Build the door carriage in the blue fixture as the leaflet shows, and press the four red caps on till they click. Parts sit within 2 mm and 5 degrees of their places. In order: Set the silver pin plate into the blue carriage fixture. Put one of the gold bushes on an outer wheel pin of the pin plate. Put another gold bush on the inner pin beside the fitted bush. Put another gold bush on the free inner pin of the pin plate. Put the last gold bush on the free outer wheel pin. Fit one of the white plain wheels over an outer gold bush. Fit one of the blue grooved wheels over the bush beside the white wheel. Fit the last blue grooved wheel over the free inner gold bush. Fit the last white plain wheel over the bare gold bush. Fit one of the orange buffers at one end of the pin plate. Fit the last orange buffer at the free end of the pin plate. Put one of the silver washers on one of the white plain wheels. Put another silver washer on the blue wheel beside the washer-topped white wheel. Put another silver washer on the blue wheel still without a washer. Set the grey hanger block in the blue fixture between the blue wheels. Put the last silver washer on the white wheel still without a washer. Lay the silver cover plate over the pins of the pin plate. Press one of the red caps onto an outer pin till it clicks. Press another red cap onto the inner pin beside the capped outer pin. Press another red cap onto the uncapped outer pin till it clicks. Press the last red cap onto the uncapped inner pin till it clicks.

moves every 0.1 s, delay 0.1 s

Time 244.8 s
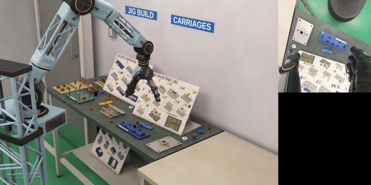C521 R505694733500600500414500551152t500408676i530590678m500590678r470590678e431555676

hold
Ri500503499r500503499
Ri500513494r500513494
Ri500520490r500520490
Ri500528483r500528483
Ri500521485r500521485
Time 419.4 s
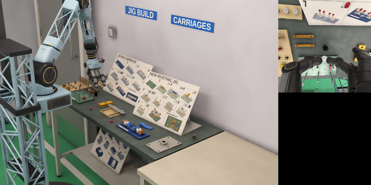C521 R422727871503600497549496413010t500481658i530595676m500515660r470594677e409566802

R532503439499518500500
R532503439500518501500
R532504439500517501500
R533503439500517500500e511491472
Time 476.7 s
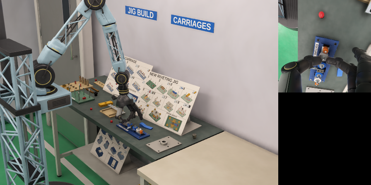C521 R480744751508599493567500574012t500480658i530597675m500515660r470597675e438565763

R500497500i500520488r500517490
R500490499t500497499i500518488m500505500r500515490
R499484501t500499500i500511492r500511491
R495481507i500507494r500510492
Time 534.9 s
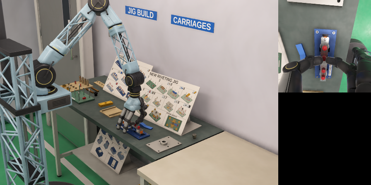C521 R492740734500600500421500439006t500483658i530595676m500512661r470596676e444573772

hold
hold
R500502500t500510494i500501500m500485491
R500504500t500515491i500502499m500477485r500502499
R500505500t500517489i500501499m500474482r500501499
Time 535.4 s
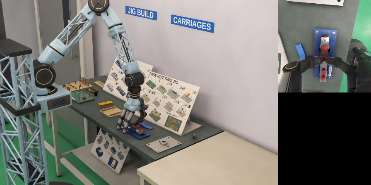C521 R492741734500600500421500439006t500483658i530596676m500513660r470597676e445573772

R500507500m500473482r500499500
R500508500i500499500
R500510500i500499501
hold
hold
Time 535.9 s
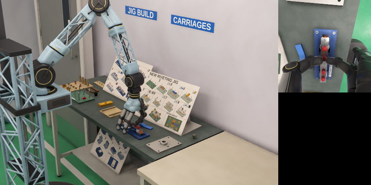C521 R492741734500600500421500439007t500483657i530595676m500513660r470595676e445573771

hold
R500504500t500509495m500485492
R500500500t500500501m500499500
R500499500t500499500m500500501
Rm500501500
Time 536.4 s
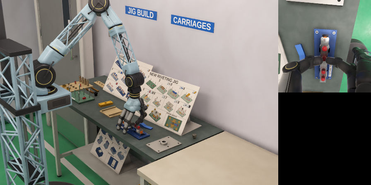C521 R492741734500600500421500439007t500483658i530595676m500513660r470595676e445573772

Rt500498500m500502500
hold
Rt500495500i500502499m500506500r500502499
Rt500497500i500515491r500515492
Ri500520488r500517491
Rr500516490
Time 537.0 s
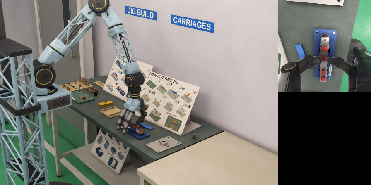C521 R492741734500600500421500439016t500479658i530603672m500518660r470604672e445573772

R500498500i500513491r500515489
R500491500t500496500i500510492m500504500r500512491
R498481500t500493500i500509493m500507500r500509493
R493466500t500490500m500510500
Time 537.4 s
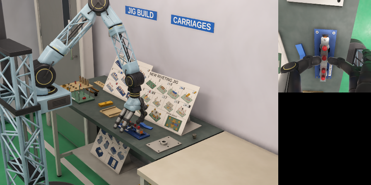C521 R492737733500600500421500439023t500476658i530622659m500522660r470623658e442571772

R488455500t500488501m500511500r500501499
R484455500t500489501m500510501r500502498
R485463500
R489476500t500496501
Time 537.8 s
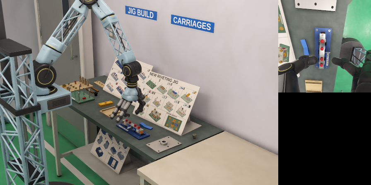C521 R487719734501600500421501439047t500464658i530625657m500534661r470623659e426559772

R493487500
R497495500
hold
hold
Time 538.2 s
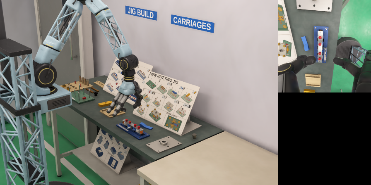C521 R485716734500600500421500439050t500462659i530625657m500535661r470623659e422557772

hold
hold
hold
hold
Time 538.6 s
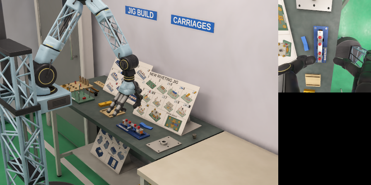C521 R485716734500600500421500439050t500462659i530625657m500535661r470623659e422557772

hold
hold
hold
hold
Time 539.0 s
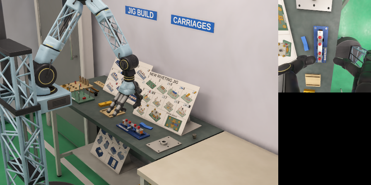C521 R485716734500600500421500439050t500462659i530625657m500535661r470623659e422557772

done
